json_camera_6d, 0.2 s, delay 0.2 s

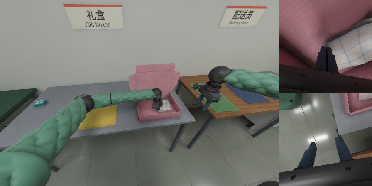R 396 75 589, 0 78 62, -8 -62 78, 45. L 178 150 870, 23 70 67, 57 -66 49, 2. Base. Camera 699, 0 -78 -62
{"right": {"position": [0.396, 0.075, 0.589], "rotation": [-0.997, 0.053, -0.062, -0.082, -0.617, 0.782], "gripper": 0.045}, "left": {"position": [0.178, 0.150, 0.870], "rotation": [-0.786, -0.272, 0.555, 0.573, -0.658, 0.489], "gripper": 0.002}, "base": [0.000, 0.000, 0.000]}

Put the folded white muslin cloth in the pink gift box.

{"right": {"position": [0.396, 0.075, 0.589], "rotation": [-0.997, 0.053, -0.062, -0.082, -0.618, 0.782], "gripper": 0.045}, "left": {"position": [0.177, 0.159, 0.878], "rotation": [-0.773, -0.253, 0.582, 0.547, -0.730, 0.409], "gripper": 0.005}, "base": [0.000, 0.000, 0.000]}
